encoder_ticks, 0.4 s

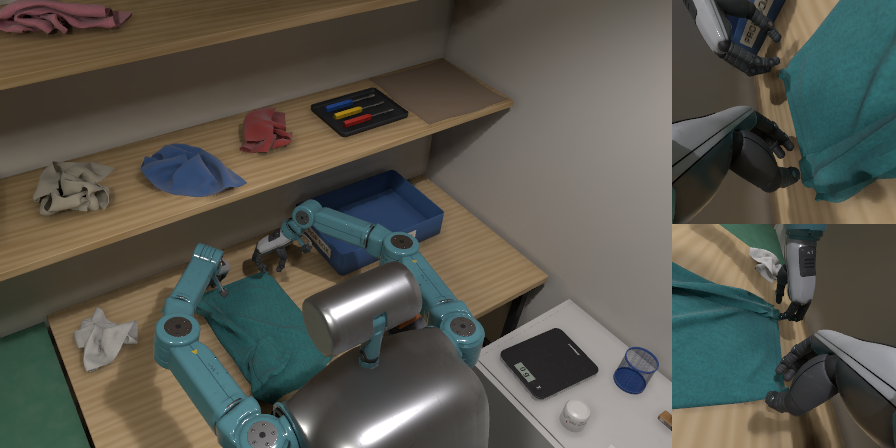R joints 100 17 -86 48 104 -59 -30, 689 -82 63, -1 0 -100, 54 84 -1, 27, tips 15 26 124, 21 67 125, 4 68 125. L joints 107 14 -102 57 86 -50 -22, 720 101 57, 29 35 -89, -50 85 17, 24, tips 12 -27 124, 22 -66 126, 4 -66 126. Torso joints 208. Base. Camera -444 472 1311, 63 -43 -65, -53 -84 4
3187,2237,1074,2599,3228,1381,1704,27,15,26,124,21,67,125,4,68,125,3266,2212,886,2696,3023,1481,1792,24,12,-27,124,22,-66,126,4,-66,126,208,0,0,2048

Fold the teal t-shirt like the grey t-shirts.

3188,2237,1073,2599,3227,1381,1705,27,15,26,124,21,68,125,4,68,125,3288,2260,855,2764,3000,1516,1974,24,14,-27,124,21,-66,126,4,-66,125,208,0,0,2048
